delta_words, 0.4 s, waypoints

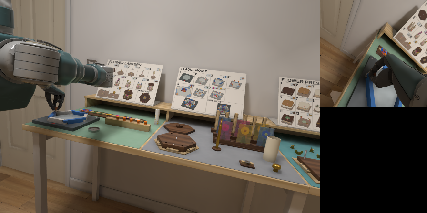R -552 275 996, 2 100 0, 27 0 96, 0, tips 12 39 122, 21 44 121, 6 64 127, -10 43 56, -22 42 51. Base. Camera 334, 2 20 98, 99 -10 0

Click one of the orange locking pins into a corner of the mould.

R left 2 near 5 tipaway 1 tipright 4t506522490i499496499m499480491r500500500l501499501 B500500500
